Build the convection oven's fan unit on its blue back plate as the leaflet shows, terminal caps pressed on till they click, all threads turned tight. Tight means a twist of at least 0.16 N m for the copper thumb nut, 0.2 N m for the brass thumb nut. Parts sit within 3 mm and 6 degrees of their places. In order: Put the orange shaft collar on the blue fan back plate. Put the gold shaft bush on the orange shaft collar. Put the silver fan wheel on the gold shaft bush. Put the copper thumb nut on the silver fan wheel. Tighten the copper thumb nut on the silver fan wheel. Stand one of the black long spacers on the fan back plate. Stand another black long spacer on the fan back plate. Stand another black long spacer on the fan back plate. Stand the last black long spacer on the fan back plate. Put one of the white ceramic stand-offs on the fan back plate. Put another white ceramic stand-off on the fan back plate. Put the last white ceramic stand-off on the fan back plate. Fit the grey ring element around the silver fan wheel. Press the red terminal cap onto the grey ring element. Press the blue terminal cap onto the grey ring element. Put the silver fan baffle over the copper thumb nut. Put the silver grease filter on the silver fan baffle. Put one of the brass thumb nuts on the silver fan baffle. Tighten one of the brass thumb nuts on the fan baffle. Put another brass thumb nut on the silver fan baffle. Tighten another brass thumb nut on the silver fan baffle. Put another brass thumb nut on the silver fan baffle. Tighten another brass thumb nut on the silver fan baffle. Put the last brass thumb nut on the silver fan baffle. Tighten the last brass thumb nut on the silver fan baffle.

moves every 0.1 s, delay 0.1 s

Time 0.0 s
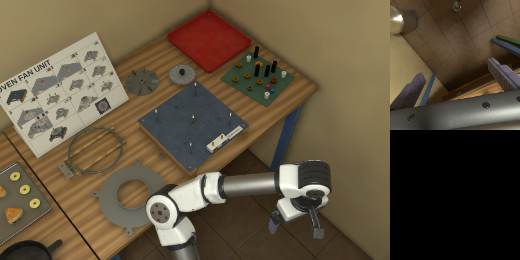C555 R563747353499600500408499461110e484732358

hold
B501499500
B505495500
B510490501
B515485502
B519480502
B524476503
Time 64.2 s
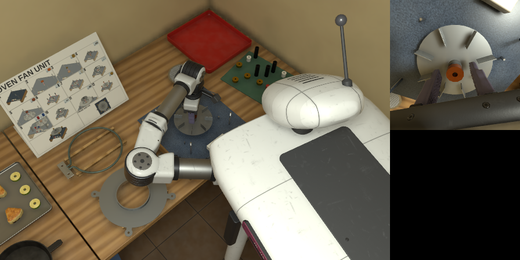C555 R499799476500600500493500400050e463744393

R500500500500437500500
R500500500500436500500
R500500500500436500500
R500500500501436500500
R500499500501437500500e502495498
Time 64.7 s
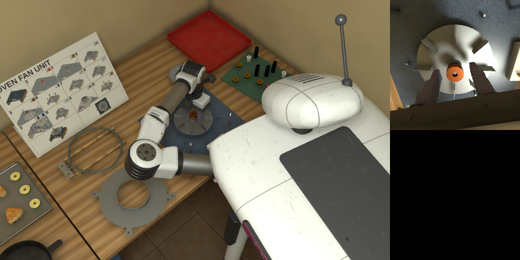C555 R500799476500600499587500450050e466733392

R500499500500437499500e500500499
R500500500500436499500e498506500
R500500500500436500500e500500500
R501500500500437500500e501498501
R500500500500436500500e500500500
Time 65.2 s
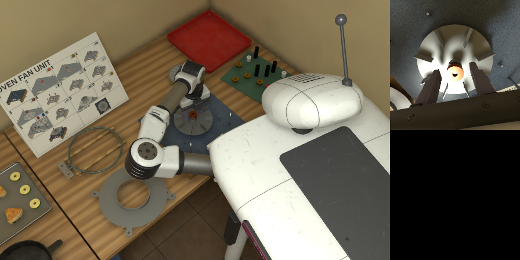C555 R500799476500600500582500557050e466732392

R500500500500436500500
R500500500500436500500e500500501
R500500500500437500460e500500501
R500501500500437499460
R500500500500440499460
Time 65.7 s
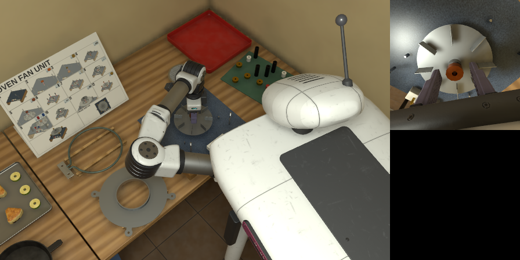C555 R500799476500600500496500600050e467731392

R500499500500461500460
R500500500500484500472
hold
hold
hold
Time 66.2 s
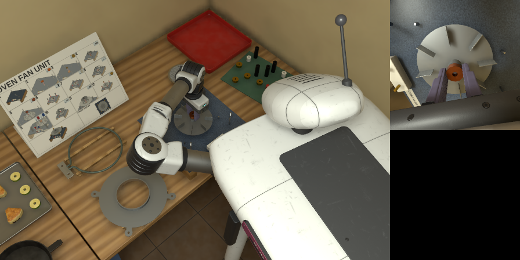C555 R500799476500600500434500575026e469725392

hold
R500500500500525500500e495513500
R500500500500550500500
R500500500500563500500
R500500500500563501500
R500500500500564501500
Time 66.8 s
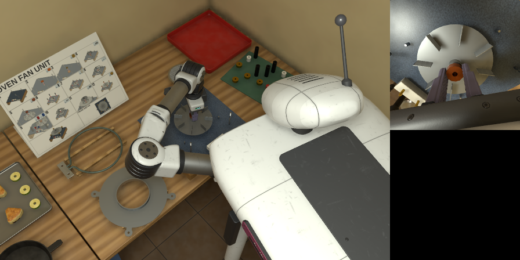C555 R500799476500600500483500599026e466732392

R500500500500564500500e493523500
R500500500500564500500
R500500500500563500500
R500500501500564500500
R500500501500564500500
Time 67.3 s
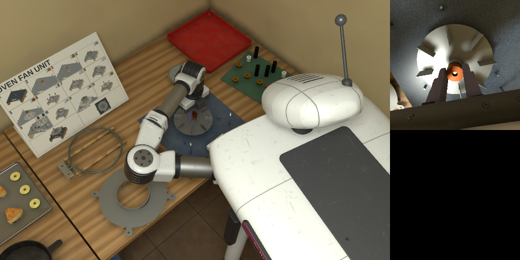C555 R500799476500600500581500558026e463742393

R500500501501564500500
R500500500501563500500e498519503
R500500500500564500500
R500500500500564500500
R500500500500564500500
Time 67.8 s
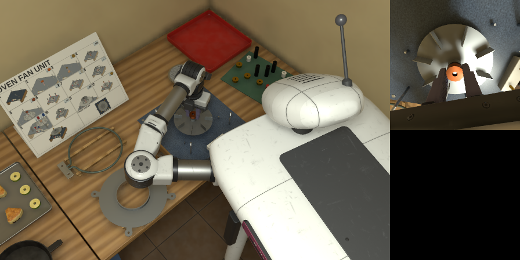C555 R499799476500600500588500452026e462751394

R501500500500563500500e500503502
R501500500500564500500e500495498
R501500500500564500500
R500500500500564500500
R501500500500564500500e500497499
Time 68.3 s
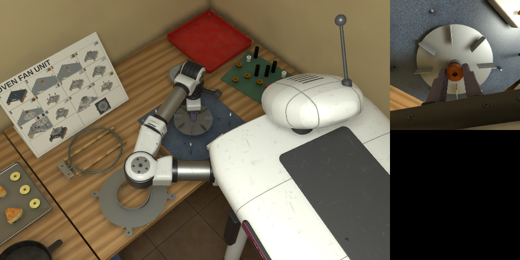C555 R499799476500600500494500400026e462752395

R501500500501564500500e501493498
R501500500501564500500
R500500500500564500500
R500500500500555500524
R500500500500514500500
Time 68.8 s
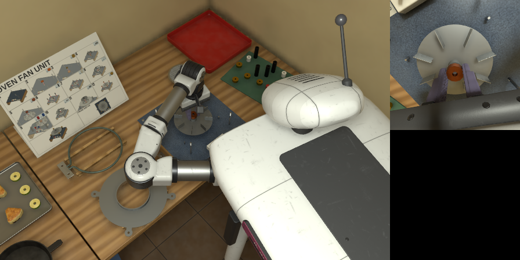C555 R499799476500600500407500462026e462754395

R500500500500468500500
R500500500500442500500
R500500500500437500500
R500500499500436500500
R500500500500436500500
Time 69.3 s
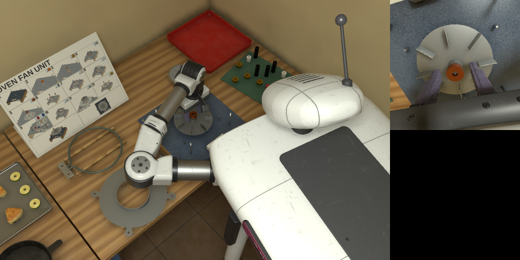C555 R499799476500600499432500427050e462751394

R500500500501436499500
R500500500501437499500
R500500500500437500500
R500499500499436500500
R501500501500436500500
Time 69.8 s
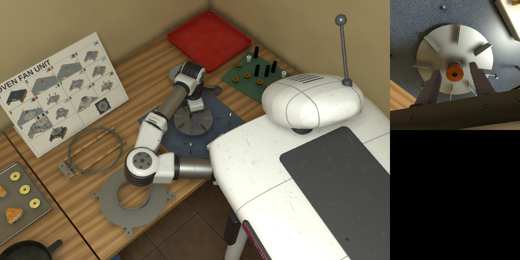C555 R499799476500600500536500407050e463743393

R500500500500436500500
R500500500501437500500
R500499500501437499500
R500500500500437499500
R500500500500436500500e501496500
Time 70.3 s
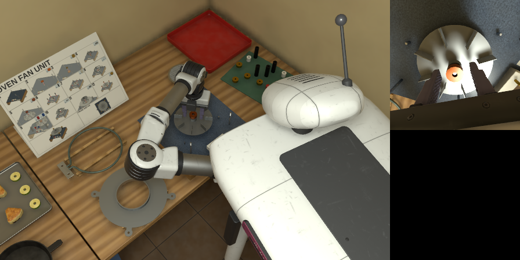C555 R500799476500600500600500492050e466733392

R500500500500436500500e500500500
R500500500500436500500e501497500
R499500500500436500500e500499500
R500500500500437500500
R500500500500437499500e499504500
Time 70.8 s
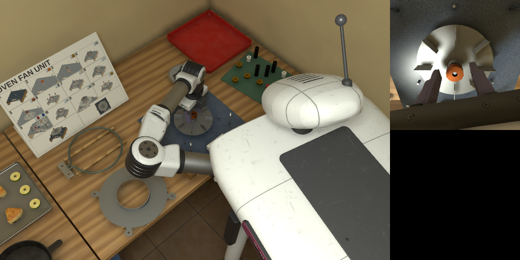C555 R499799476500600500550500587050e467731392

R500500500500436499460e500501500
R500500500500436500460
R500500500500441500460
R501500500500462500500
R500500500500484500500
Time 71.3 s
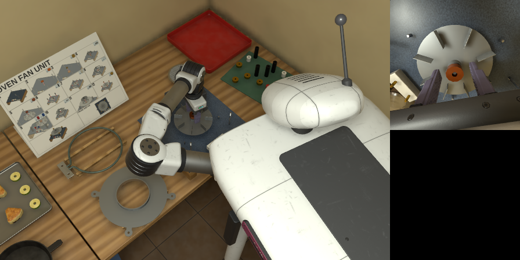C555 R499799476500600500445500584049e468727392

R500500500500497500465
hold
hold
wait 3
R500500500500523500500
R500500500500546500500e493520500
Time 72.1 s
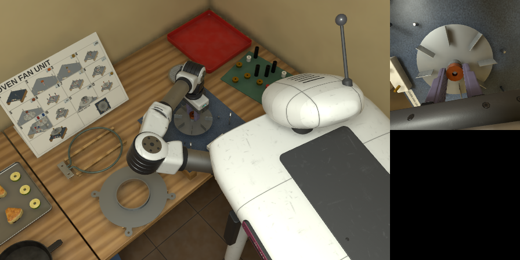C555 R500799476500600500434500575027e469725392

R500500500500558500500
R499500500500559500500
R499500500500559500500
R499500500500559500500
R499500500500559501500
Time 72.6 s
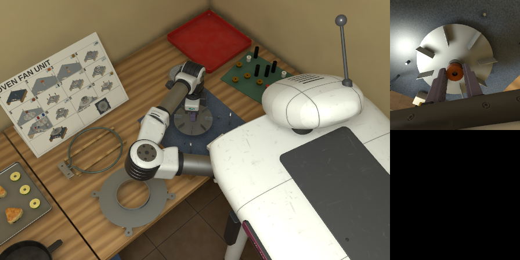C555 R500799476500600500521500598027e465735392

R499500501501559501500e495520502
R500500501500559500500
R500500501500559500500
R500500501501559500500
R500500501501559500500
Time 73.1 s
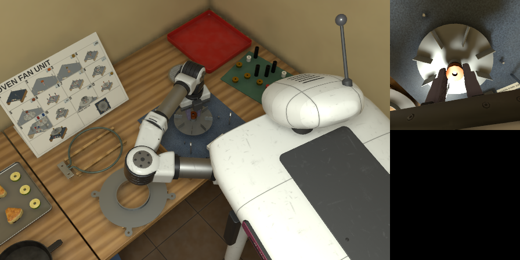C555 R500799476500600499595500531027e463744393

R500500501501559500500
R500500501500559500500e498516504
R500500501500559500500
R501500501500559500500
R501500501501559500500
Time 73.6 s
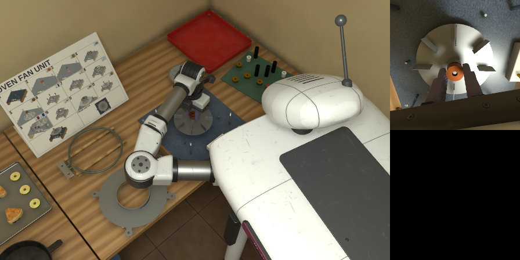C555 R499799476500600499575499434027e462751394

R501500501501559500500e500498498
R501500500500559500500
R501500500500559500500
R501500500500559500500
R501500500500555500500e500499500
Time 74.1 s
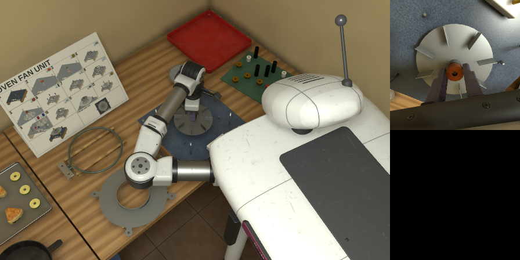C555 R499799476500600500481500402027e462754395

R501500500500537500500
hold
hold
hold
R500500500500501500510
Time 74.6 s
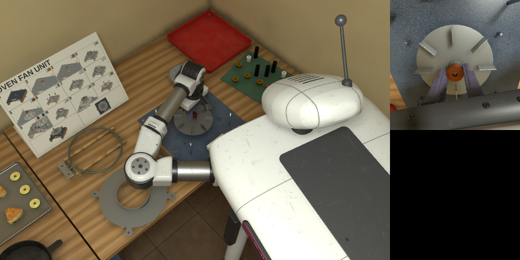C555 R499799476500600500435500424028e462754395

R500500500500501500509
hold
hold
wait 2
R500497500
R500491500
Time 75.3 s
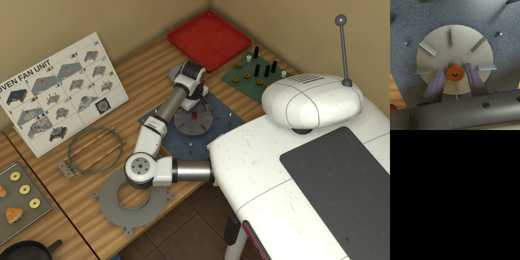C555 R499799476500600500434500425037e462754395

R500483500
R500475500e502479499
R500474500e503473497
R500479500e504474497
R500487500e503483497
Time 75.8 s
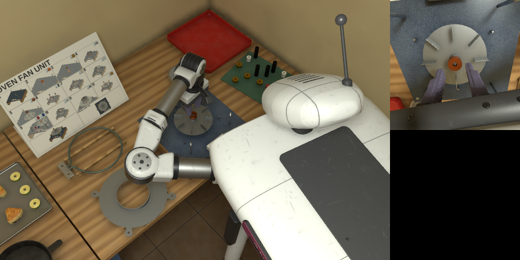C555 R499789476500600500434500425037e463746395

R500494500e502491499
hold
hold
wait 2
B500500499
B498499489
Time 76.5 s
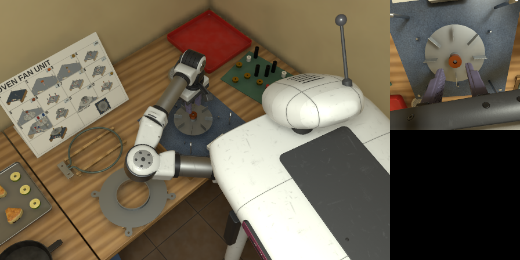C555 R500787476500600500434500425037e463742394

B495498472
B492497457
B492497453
B494498462
B497499480
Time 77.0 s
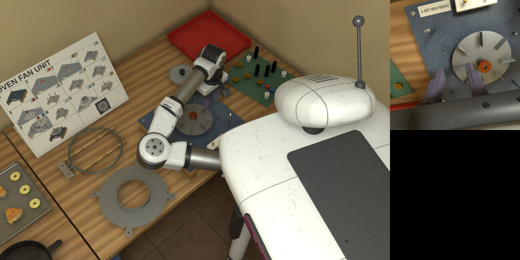C555 R518787482500600500426500433037e471742404

hold
hold
hold
hold
hold
R503493504500500500492
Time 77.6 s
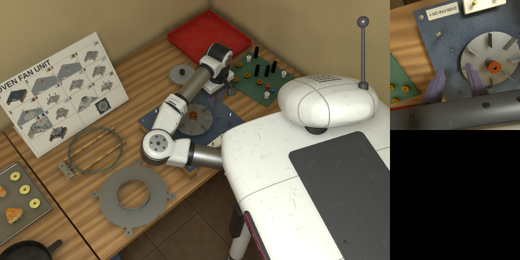C555 R520787483500600500425500434037e473742407

R507487509
R515486521500497500500
R524491533500494500500
R530496542500488500500
R532500544500483500500
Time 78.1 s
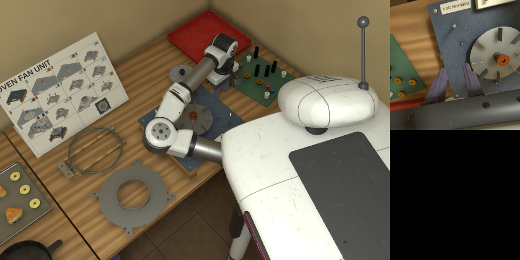C555 R526782491500600500427500431029e475737417

R532503545500479500500
R533506545501477500500
R533509545501477500500
R532510545501477500500
R532511545501477500500
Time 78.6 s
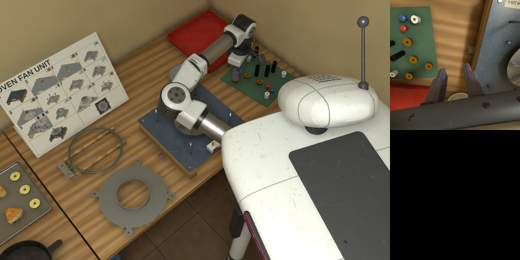C555 R542784514500600499456499410029e486732443

R532513544501476500500
R532516543501476499500
R531518543501477499500
R529522542500481500500
R527525538500485500500
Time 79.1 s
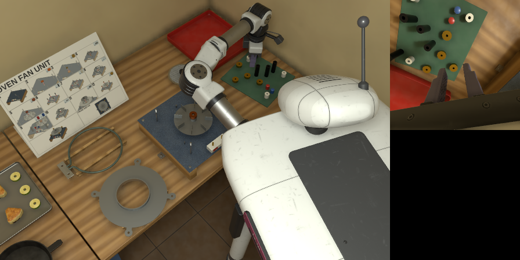C555 R558791536500600500496500400029e502733465

R519528527501491500500
R510528515501496500500
R503522506
R501516502
hold
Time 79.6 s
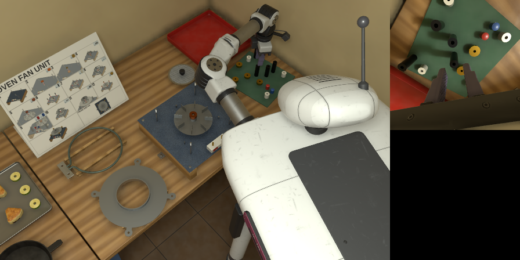C555 R567803548500600499510499401029e513740476

R500503500
hold
hold
R500507500
R499513500
R499518500
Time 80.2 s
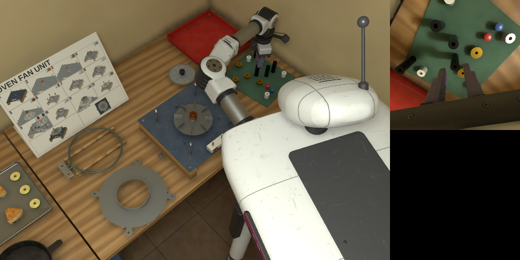C555 R567806548500600500510500401029e513742476

R499519500
R500517500
R501513500
hold
R500502500
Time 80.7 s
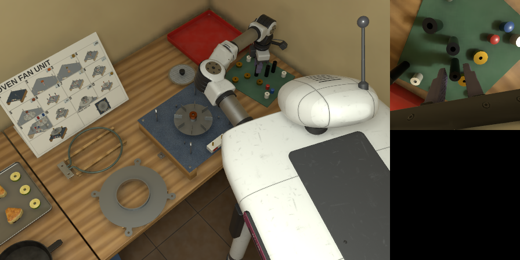C555 R567815548500600500510500401029e512746477

hold
R499500500500500500471
hold
hold
hold
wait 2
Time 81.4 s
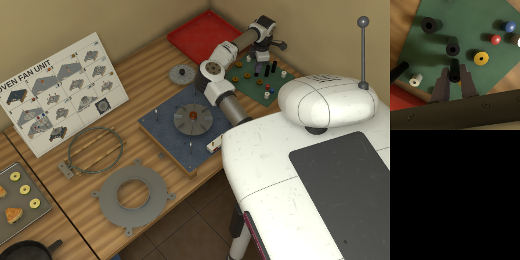C555 R567815548500600500510500401017e512746477

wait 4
R500491499
R498481496
R490473484500499500500
R481471471
R473471462500498500500
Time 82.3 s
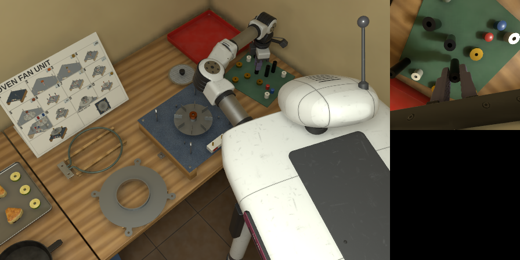C555 R565809546500600500511500401017e510742474

R471473457500497500500
R471476455500496500500
R470478454499495500500
R469480454499495500500
R469481453499495500500e471494452
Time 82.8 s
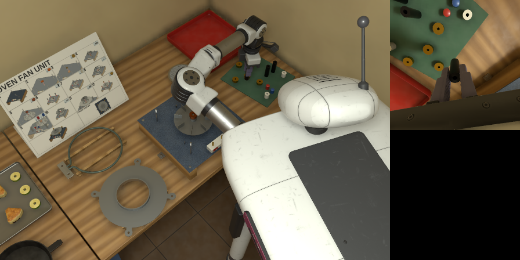C555 R551796524500600501516501401017e493732454

R469481453499494500500e472503452
R469482453499494500500e475502449
R469483453499494500500e480498447
R469483453500495500500
R468483453500495500500
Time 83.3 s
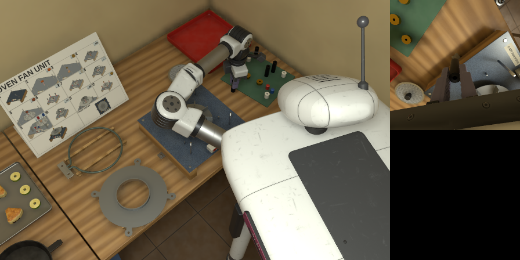C555 R536786501500600500526500403017e480730429

R468484452499494499500
R468485452499494499500
R468486452499494500500
R468487451499494500500e505499435
R468488451499495500500e510499434
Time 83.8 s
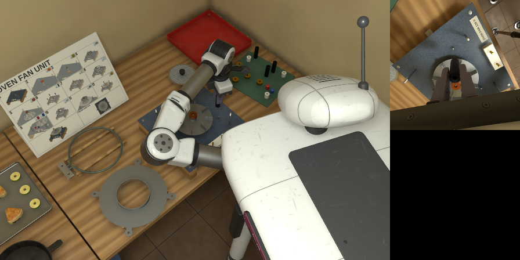C555 R520778477500600500535500406017e476731397

R468489451500495500500
R468490452500495500500
R468494453e519510443
R470499455499498500500e526500445
R478508466e526494457
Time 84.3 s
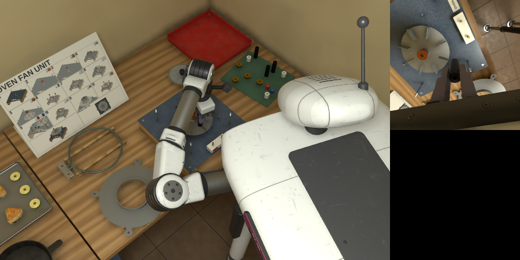C555 R505773454500600501543501410017e483734365

R487516479e517499474
R494518492e506505487
R498515498e500507496
R500508500e498506499
Re499502500
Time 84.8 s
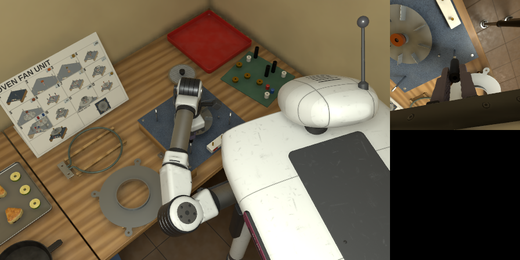C555 R497780442500600500544500410017e490735353

hold
R500500500
hold
R500502500
R500503501
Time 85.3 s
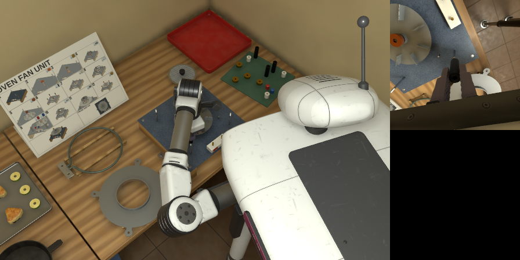C555 R497781442500600500544500410017e490735353

R500505501
R500506501
R500506500
R500505500
R500503500
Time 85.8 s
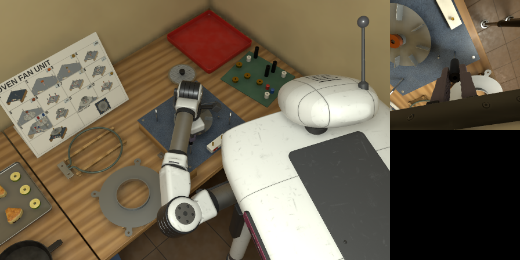C555 R497783442500600500544500410017e490736353

hold
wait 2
R500501500
R500502500
R500504500
R500505500
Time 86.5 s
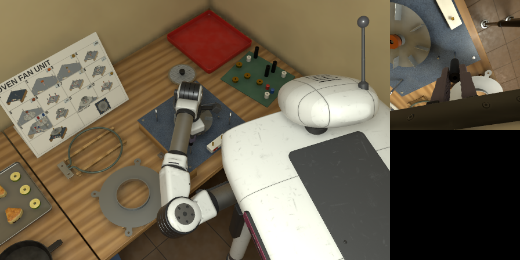C555 R497784442500600500544500410017e490737353

R500505500
R500505500
R500505500
R500505500
hold
